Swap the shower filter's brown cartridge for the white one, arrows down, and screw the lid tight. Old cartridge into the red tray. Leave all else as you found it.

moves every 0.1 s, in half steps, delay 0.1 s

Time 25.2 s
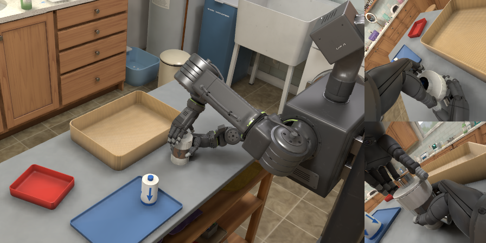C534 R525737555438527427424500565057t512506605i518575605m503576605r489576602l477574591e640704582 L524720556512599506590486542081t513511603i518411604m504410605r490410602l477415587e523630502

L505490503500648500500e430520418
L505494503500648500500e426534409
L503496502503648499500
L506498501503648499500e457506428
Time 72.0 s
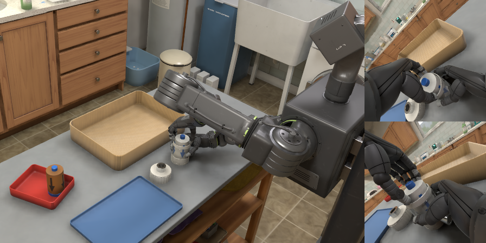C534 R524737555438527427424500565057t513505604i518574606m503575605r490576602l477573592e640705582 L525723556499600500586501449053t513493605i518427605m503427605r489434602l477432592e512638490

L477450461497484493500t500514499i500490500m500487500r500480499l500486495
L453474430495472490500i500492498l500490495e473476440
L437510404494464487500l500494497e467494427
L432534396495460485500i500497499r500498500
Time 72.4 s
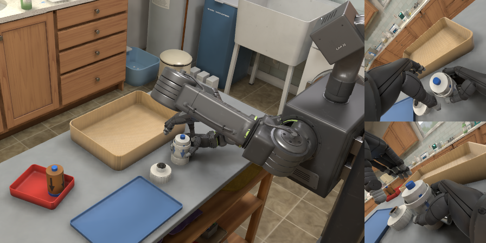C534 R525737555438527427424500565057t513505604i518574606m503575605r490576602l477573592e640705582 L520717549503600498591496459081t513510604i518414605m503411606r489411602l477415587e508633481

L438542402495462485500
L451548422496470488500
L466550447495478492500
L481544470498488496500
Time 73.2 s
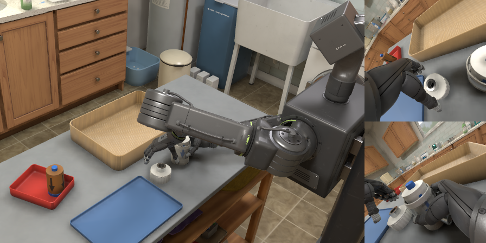C534 R524737555438528427424500565057t513505604i518574606m503575605r490576602l477573592e640705582 L509730531513599497597486482081t513510603i518411604m503411605r489410602l477412586e503641469

hold
hold
hold
L502512497e502504508
L502528497
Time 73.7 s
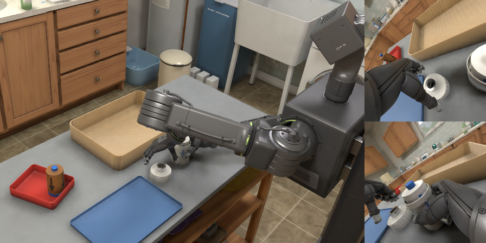C534 R524737555438528427424500565057t513505604i518574606m503575605r490576602l477573592e640705582 L509730531513599497597487482081t513510603i518411604m503411605r489410602l477412586e503641470

L503546495501500498500
L504556498
L504550498
L503538499
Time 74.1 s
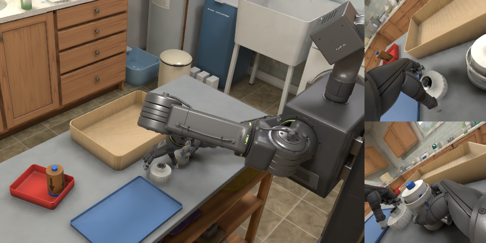C534 R524737555438528427424500565057t513505604i518574606m503575605r490576602l477573592e640705582 L509737531514599497597486482081t513510603i518411604m503411605r489410602l477412586e503644471

L501520498
L501510498
hold
hold
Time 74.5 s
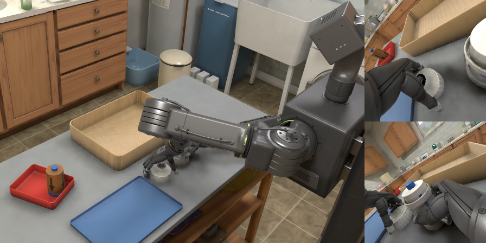C534 R524737555438528427424500565057t513505604i518574606m503575605r490576602l477573592e640705582 L509742531514599497597486482081t513510603i518411604m503411605r489410602l477412586e503648472

hold
Lt500493501i500503501m501502500r500503500l500502501
Lt500487501i500508501m501508500r500509500l500506503
Lt499485501i500512501m500511500r500512500l500508504
Lt499489500i500512500m500511500r500512500
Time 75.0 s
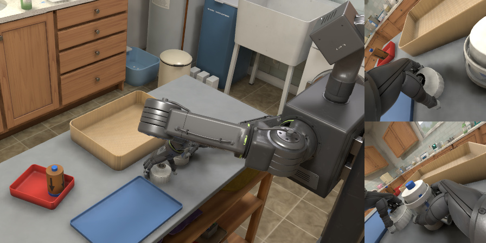C534 R524737555438528427424500565057t513505604i518574606m503575605r490576602l477573592e640705582 L509742531514599497597486482072t513501605i518417606m504416606r489416602l477416588e503648472

Lt500499500i500499500m500499500r500505500l500504502
Lt501482500i499506501m500502500
Lt502467497i499515502m500507500
Lt503457492i499523501m500512500r501505500
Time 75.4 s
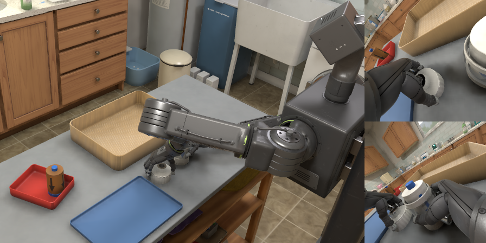C534 R524737555438528427424500565057t513505604i518574606m503575605r490576602l477573592e640705582 L509742531514599497597486482067t513497604i518418605m503418605r489423602l477422590e503648472

Lt502460492i499524501m500513500r501507500
Lt502460491i499526500m501515499l500501500
Lr501507500
Rt502538492l501498500
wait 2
L501498498
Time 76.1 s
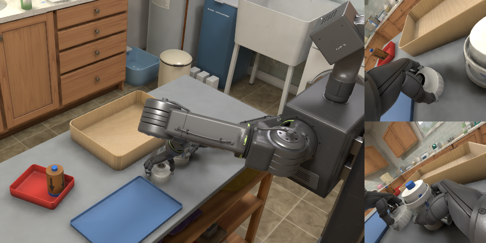C534 R524737555438528427424500565057t513505604i518574606m503575605r490576602l477573591e640705582 L509742531514599497597486482065t514496605i518418605m503418605r489423602l477423591e503648472

L501486498
L503468499500498500500e499476497
L505434503500492500500e500456496
Rt502539491i499482498l500497501 L509406512500482500500t500460490e505442503
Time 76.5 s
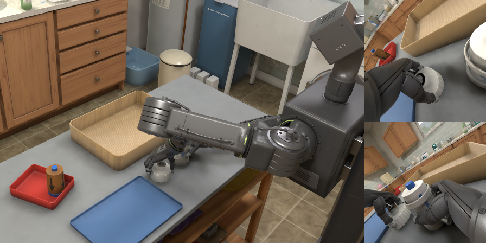C534 R524737555438527427424500565057t513505604i518574606m503575605r490576602l477573591e640705582 L509739531514599498597486482065t514496605i518419605m503418605r489423602l477423591e503647472

L522386534500452500500e523426544
L536380557499418502500e551404594
L550376576499390502500e586390633
Rt502537492l501498500 L558378586496374502500e613392642
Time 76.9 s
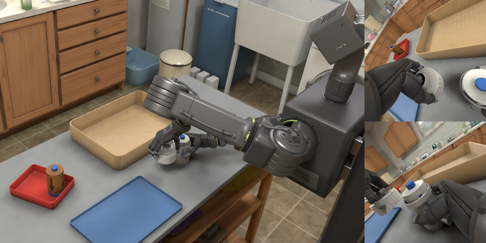C534 R524737555438528427424500565057t513505604i517574605m503575605r489576602l477573592e640704582 L513718539513599503597486522065t513496605i518419606m503418605r489423602l477423591e510630483

L558386586499376502500t501462492i499524500m501514499r500507500e631402632
Ri499483499m501490499 L557400581499384502500t501464493i499523500m501513499e642422620
Rt501536493 L548444568499402502500t501465493i499522500e629460603
L539488556500422500500t501466494i499521500m501512499r501506500e604502588
